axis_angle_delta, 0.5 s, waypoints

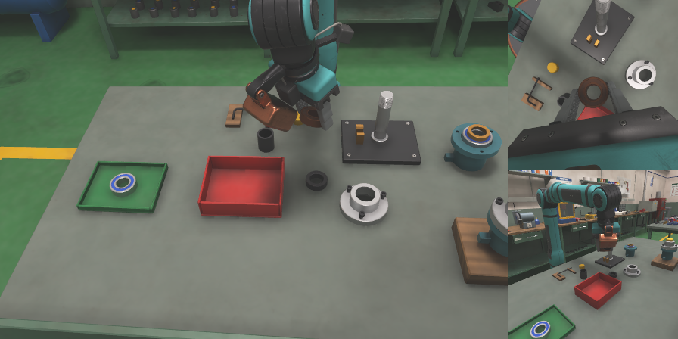R 552 21 136, -22 20 -96, 66 75 0, 51. Camera 1178 55 662, -67 -16 -73, -16 98 -7

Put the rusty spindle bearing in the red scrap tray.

position: 6.9 -10.5 -4.5; rotation: -0.14 -0.33 0.93 40.7; gripper: 4.1
